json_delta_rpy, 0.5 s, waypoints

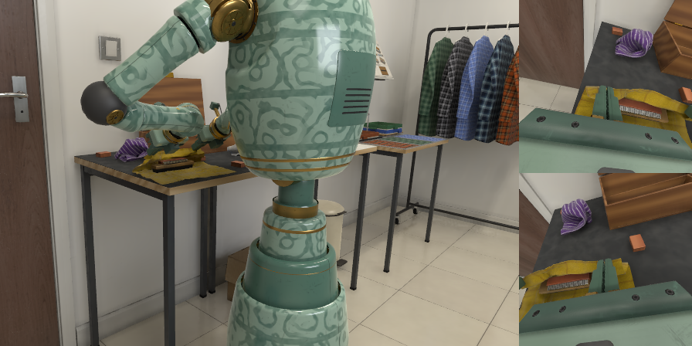R 435 -10 871, 84 1 -54, 1 -100 0, 2. L 435 165 872, 84 0 -54, 0 -100 0, 1. Base. Camera -625 868 1094, 64 -73 -22, -75 -67 4

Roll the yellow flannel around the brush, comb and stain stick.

{"right": {"position": {"x": -22.4, "y": 0.2, "z": -19.2}, "rotation": {"roll": -0.1, "pitch": -9.7, "yaw": 0.2}, "grip": 0.03}, "left": {"position": {"x": -22.6, "y": 0.1, "z": -19.3}, "rotation": {"roll": -0.1, "pitch": -10.0, "yaw": 0.0}, "grip": 0.02}, "base": {"forward": 0.1, "left": -0.1, "turn_left": 0.0}}
